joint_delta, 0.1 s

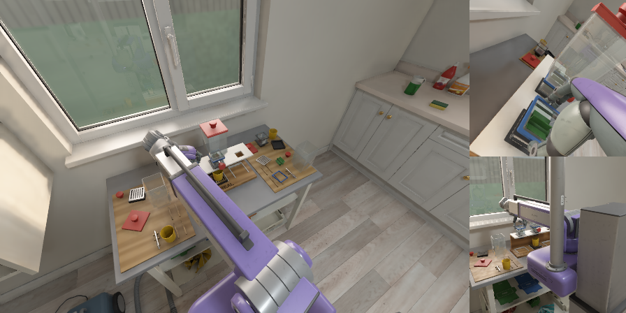R joints -6 93 94 -38 -98 100, 635 -54 228, 6 -2 -100, -11 -99 1, 63, tips 16 7 122, 24 85 123, 6 86 123, -8 29 64, -17 31 56. Torso joints 692. Base. Camera 22 125 874, 58 -41 -71, -58 -82 0

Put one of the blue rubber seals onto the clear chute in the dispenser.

R501496503502495495485t500521497i499488500m500492499r500500499l500500501 B500500500
